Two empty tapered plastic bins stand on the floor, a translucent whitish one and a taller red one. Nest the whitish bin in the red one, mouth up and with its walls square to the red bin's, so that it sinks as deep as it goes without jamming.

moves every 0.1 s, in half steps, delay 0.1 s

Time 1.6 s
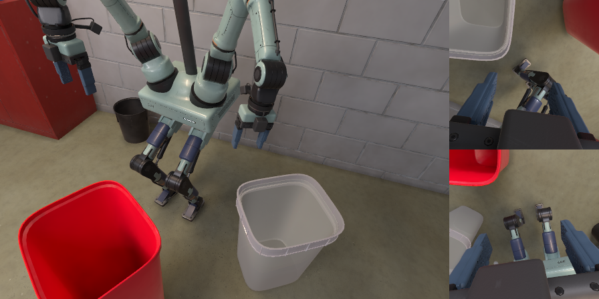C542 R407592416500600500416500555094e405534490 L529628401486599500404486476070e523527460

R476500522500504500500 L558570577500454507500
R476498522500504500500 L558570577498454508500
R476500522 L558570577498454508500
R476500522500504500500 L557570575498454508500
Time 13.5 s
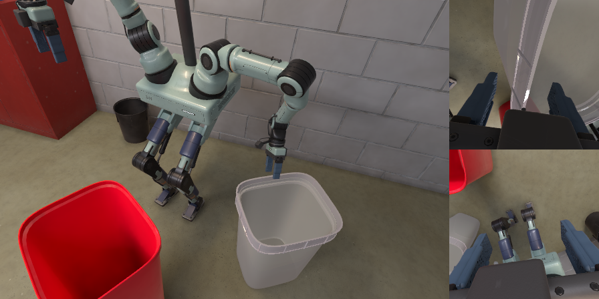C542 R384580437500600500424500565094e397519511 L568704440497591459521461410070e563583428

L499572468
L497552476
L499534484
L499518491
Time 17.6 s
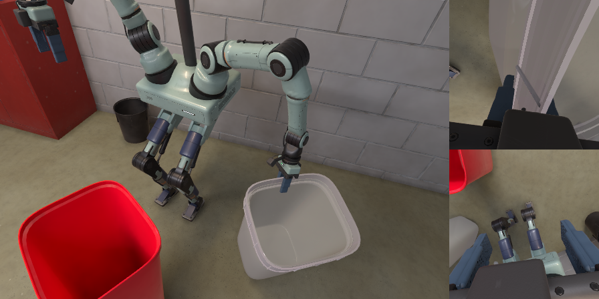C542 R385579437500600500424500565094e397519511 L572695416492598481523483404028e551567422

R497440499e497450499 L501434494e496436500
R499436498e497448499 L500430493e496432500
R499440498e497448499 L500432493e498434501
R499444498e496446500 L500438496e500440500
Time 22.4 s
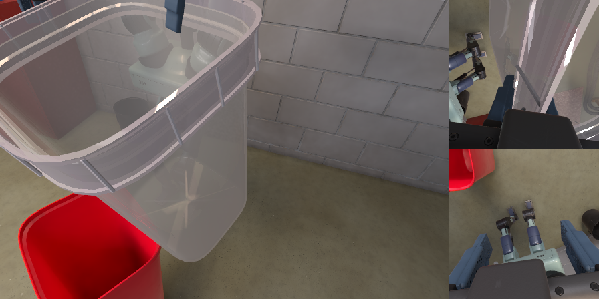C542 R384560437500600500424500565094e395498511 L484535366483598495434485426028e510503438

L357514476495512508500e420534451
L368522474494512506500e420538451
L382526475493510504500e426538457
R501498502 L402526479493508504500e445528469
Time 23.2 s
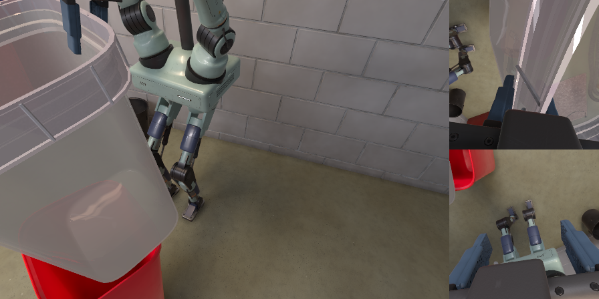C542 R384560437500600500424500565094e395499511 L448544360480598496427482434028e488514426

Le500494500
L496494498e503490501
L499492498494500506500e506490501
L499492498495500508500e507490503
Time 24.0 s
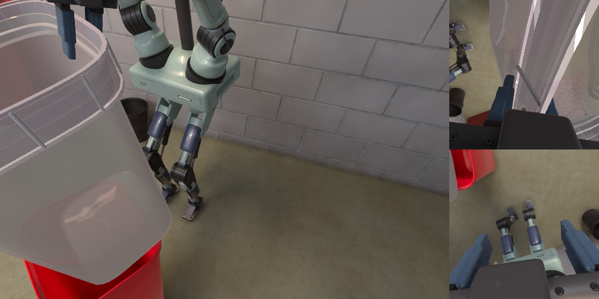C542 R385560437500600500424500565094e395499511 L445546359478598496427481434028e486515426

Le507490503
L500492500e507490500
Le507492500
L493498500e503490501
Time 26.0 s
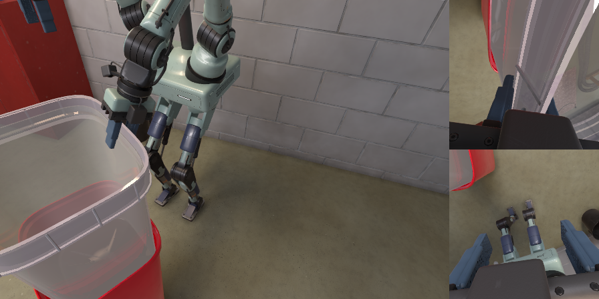C542 R385560437500600500424500565094e395499511 L446605368463591484431461439028e500508431

L501626502e489558438
L500622500e492566434
L500612500e498570437
L500598500e504566446
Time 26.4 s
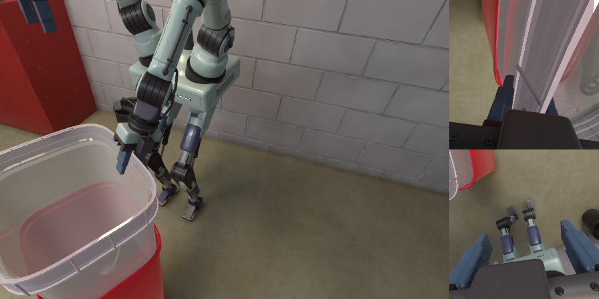C542 R385560437500600500424500565094e395499511 L447627368462591483431460439028e497516422

L500582500e508560452
L500564500e509552461
L500546500e511542472
L501532497e511532479
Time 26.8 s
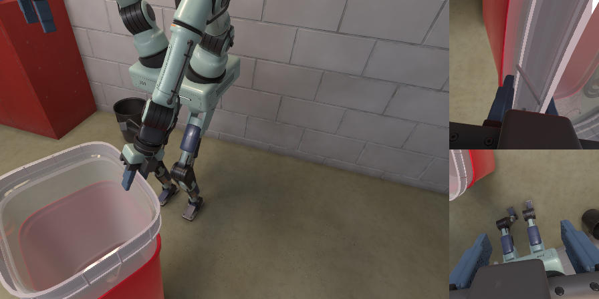C542 R384560437500600500424500565094e395498511 L447641368462591483431460440028e496526413

L501520497496498505500e512524485
L501510497e513518487
Le515512493
L501500497e516510492
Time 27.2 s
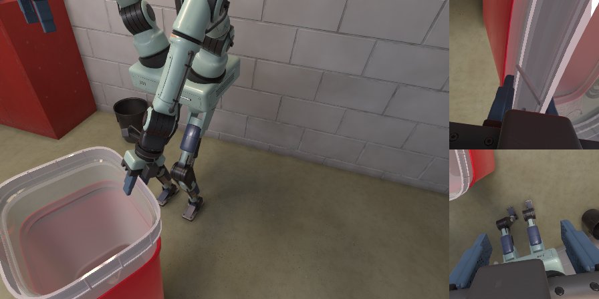C542 R385560437500600500424500565094e395499511 L447645368462591483431460440028e495530411

Le517510494
Le517510494
Le517510494
hold
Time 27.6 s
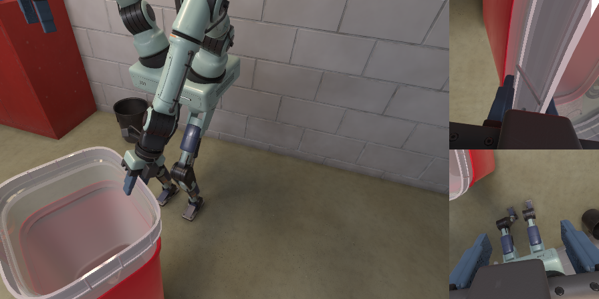C542 R384560437500600500424500565094e395499511 L447646368462591483431460440028e495530411

hold
L500496500496500505500
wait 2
L500496500
L501496502
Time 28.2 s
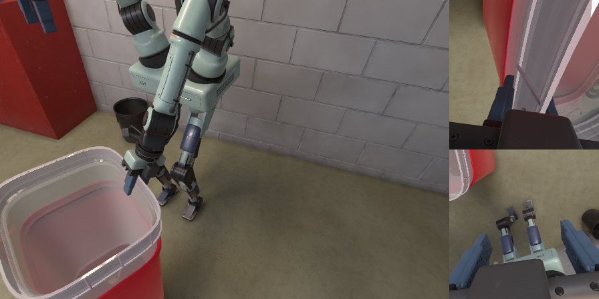C542 R384560437500600500424500565094e395499511 L447646368462591483431460440028e495530411

hold
hold
hold
hold
L499500498500500500528
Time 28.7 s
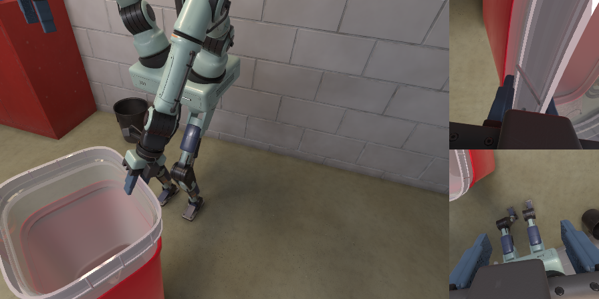C542 R384560437500600500424500565094e395499511 L447646369462591483431459440028e496530411

hold
hold
hold
L503494501500500500514
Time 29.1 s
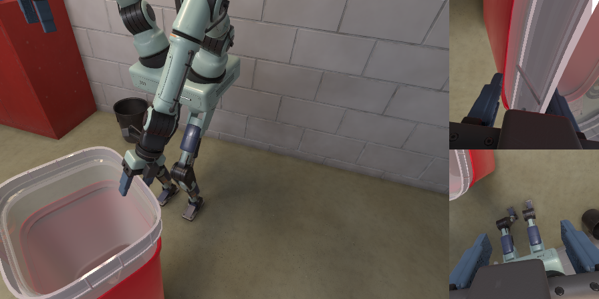C542 R385560437500600500424500565094e395499511 L447645369462591483431460440056e495530411

L507478503500498500500
L515454505
L525424510
L533402515
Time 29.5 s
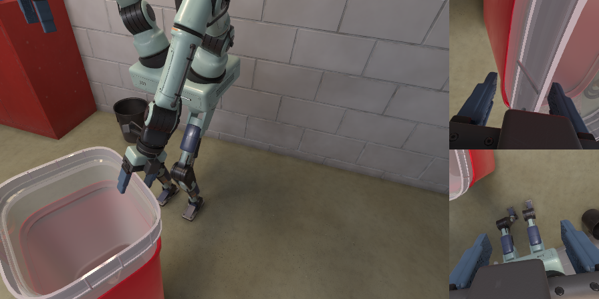C542 R385560437500600500424500565094e395499511 L449641369462591482431460439070e496527413

L533388519
L532386520
L528384518
L523394514
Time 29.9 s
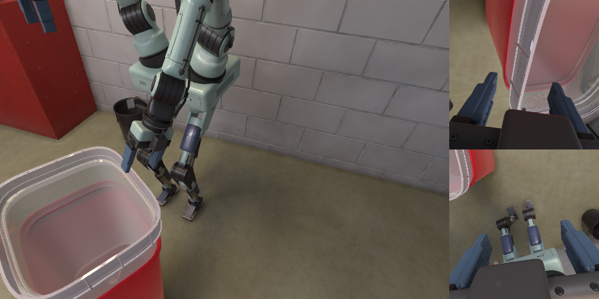C542 R385560437500600500424500565094e395499511 L454625372462591482432459439070e500514424

L518416510
L511444507
hold
hold
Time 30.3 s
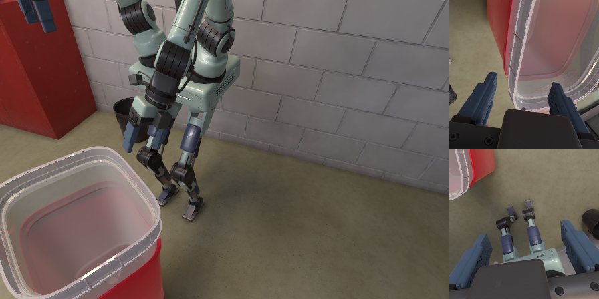C542 R385560437500600500424500565094e395499511 L457609374462591482432460439070e504506434

hold
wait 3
L498500501
L497500502
hold
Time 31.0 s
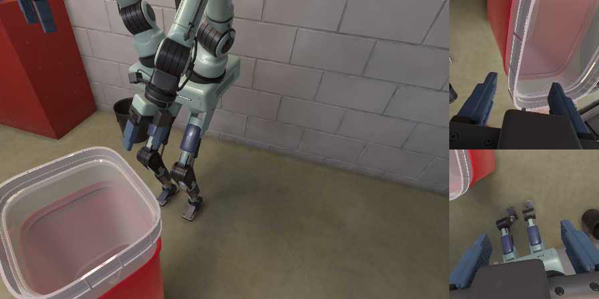C542 R385560437500600500424500565094e395499511 L457608374462591482432460439070e504505434

hold
hold
hold
hold
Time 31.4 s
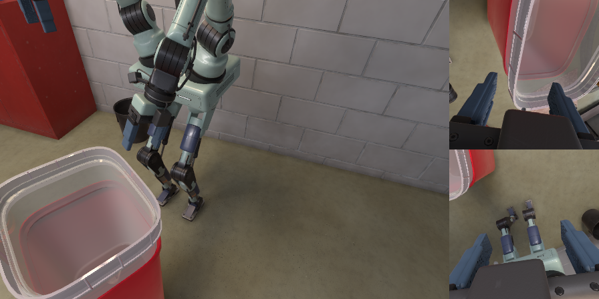C542 R385560437500600500424500565094e395499511 L457608374462591482432460439070e504505434

hold
hold
hold
hold
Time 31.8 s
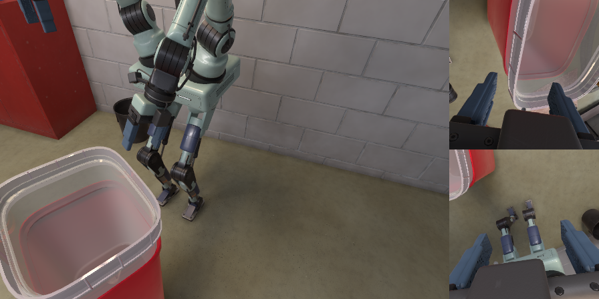C542 R385560437500600500424500565094e395499511 L457608374462591482431460439070e504505434

done
